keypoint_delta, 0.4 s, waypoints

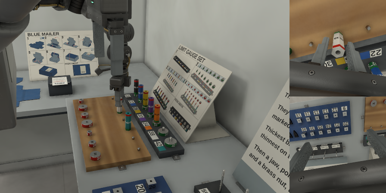R -69 154 513, 0 100 0, -40 0 92, 110. L -90 487 1016, 0 100 0, 21 0 98, 35. Base. Camera 540, 1 41 91, 100 -3 0

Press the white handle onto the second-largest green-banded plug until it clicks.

R500500500 L499503500501500500501500500 B500500500
